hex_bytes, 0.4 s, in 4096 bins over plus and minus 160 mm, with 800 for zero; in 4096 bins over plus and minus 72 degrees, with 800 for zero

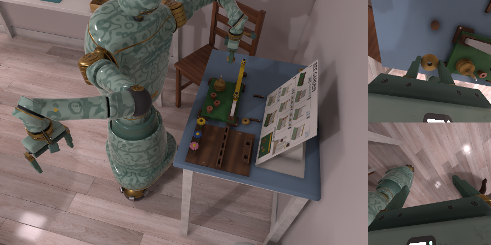R -387 811 546, 0 100 0, -59 0 -81, 110. L 259 941 1237, 0 100 1, -26 1 -97, 42. Base. Camera 1038, 2 76 65, 100 -3 0

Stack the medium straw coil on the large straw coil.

800800800800800800000745C70634800800800B4E800800800
